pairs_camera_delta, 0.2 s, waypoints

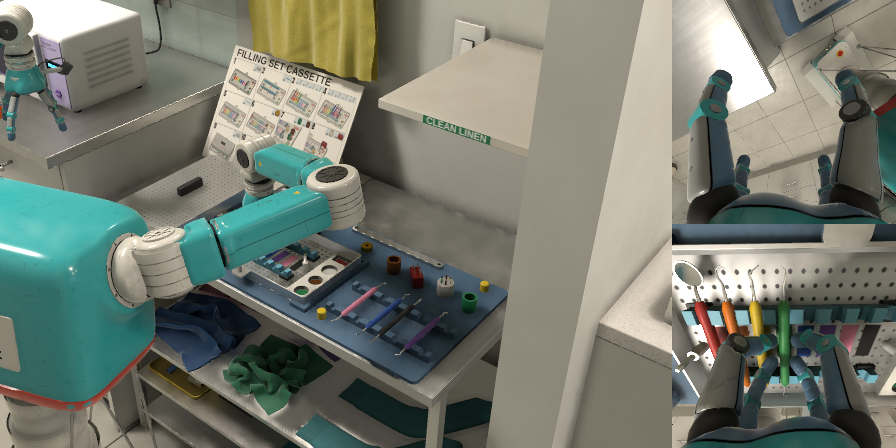R -159 34 1787, 1 83 55, 9 55 -83, 25, tips 0 -19 123, 19 0 123, 0 19 123, -18 0 123. L -649 -221 1767, 0 84 55, 94 19 -29, 126, tips 0 73 123, 73 0 123, 0 -73 123, -73 0 123. Base. Camera 1789, 0 -84 -55

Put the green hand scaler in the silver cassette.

R: position x=+0 y=+0 z=-1 grip=-12 thumb thumb_x=+0 thumb_y=+6 thumb_z=-2 index index_x=-10 index_y=+0 index_z=-4 middle middle_x=+0 middle_y=-8 middle_z=-3 ring ring_x=+9 ring_y=+0 ring_z=-3 | L: position x=+0 y=+0 z=+0 rotation rx=-0.1 ry=+0.1 rz=+0.0 | base forward=-1 left=+0 turn_left=+0.0
